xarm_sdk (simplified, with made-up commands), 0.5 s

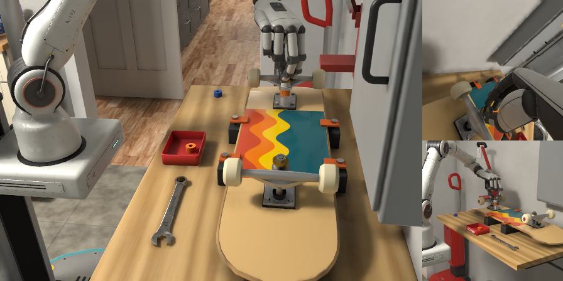R 644 194 141, 2 -26 -97, 48 -84 23, 11, tips 22 50 177, 33 81 177, 9 83 178, -14 57 93, -31 56 84. Base. Camera 647 -903 573, -16 85 -50, 99 16 -4
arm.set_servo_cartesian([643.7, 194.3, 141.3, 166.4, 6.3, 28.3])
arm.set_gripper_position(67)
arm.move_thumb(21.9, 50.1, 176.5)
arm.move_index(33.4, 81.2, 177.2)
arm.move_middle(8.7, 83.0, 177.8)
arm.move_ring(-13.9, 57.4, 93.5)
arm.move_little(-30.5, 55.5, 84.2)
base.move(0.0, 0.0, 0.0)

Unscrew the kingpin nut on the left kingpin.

arm.set_servo_cartesian([642.7, 191.4, 141.0, 173.1, 11.7, 71.5])
arm.set_gripper_position(0)
arm.move_thumb(24.7, 82.0, 163.8)
arm.move_index(30.5, 67.9, 172.5)
arm.move_middle(7.5, 66.5, 169.8)
arm.move_ring(-13.8, 57.9, 85.1)
arm.move_little(-29.1, 57.4, 78.1)
